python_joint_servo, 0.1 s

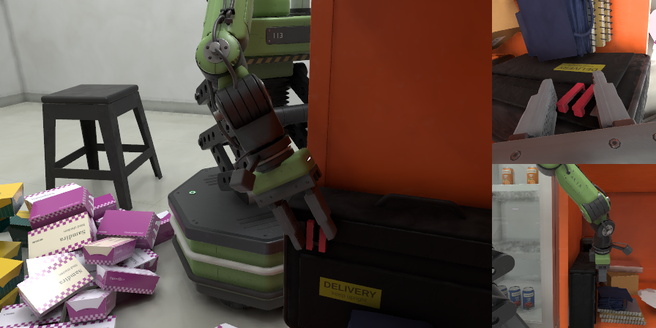R joints 33 98 0 50 -31 20 -155, 525 -157 225, 38 32 -87, -60 -63 -50, 42. Torso joints 11. Camera 965 -444 538, -86 35 -36, 39 92 -3
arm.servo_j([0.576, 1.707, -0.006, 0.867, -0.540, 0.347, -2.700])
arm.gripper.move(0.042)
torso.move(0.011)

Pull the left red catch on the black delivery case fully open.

arm.servo_j([0.569, 1.699, -0.019, 0.896, -0.543, 0.305, -2.720])
arm.gripper.move(0.033)
